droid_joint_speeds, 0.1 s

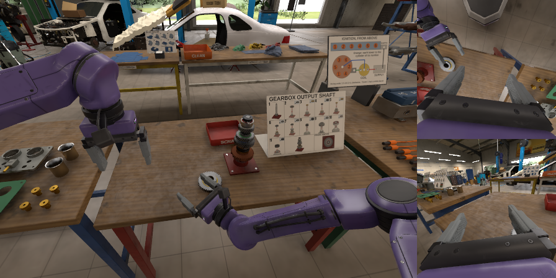R joints 94 28 54 116 -57 60 110, 506 75 120, 68 73 -2, 73 -67 9, 94. L joints 144 51 63 107 84 120 -157, 431 217 316, 0 0 -100, -24 97 0, 94. Torso joints 672. Base. Camera 136 4 620, 79 3 -62, 4 -100 0

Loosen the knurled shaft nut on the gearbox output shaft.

[-0.11, -0.02, -0.01, 0.04, -0.12, 0.32, 0.00, 0.00, 0.00, 0.00, 0.00, 0.00, 0.00, 0.00, 0.00, 0.00, 0.000, 0.000, 0.000, 0.00]
